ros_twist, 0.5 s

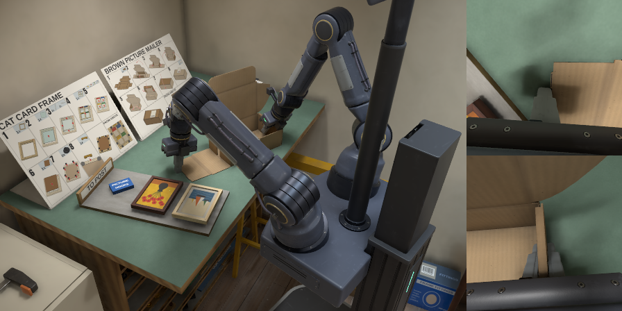R 487 -227 905, 52 -11 -85, -20 -98 0, 9. L 560 161 893, 4 14 -99, -26 -96 -14, 0. Base. Camera -393 897 1803, 56 -59 -58, -73 -68 0

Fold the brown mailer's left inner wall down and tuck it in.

right_twist: {linear: {x: 0.000, y: 0.000, z: 0.000}, angular: {x: 0.00, y: 0.00, z: 0.00}}
right_gripper: {position: 0.008}
left_twist: {linear: {x: -0.004, y: -0.003, z: 0.022}, angular: {x: -0.12, y: -0.48, z: -0.10}}
left_gripper: {position: 0.000}
cmd_vel: {linear: {x: 0.000, y: 0.000}, angular: {z: 0.000}}
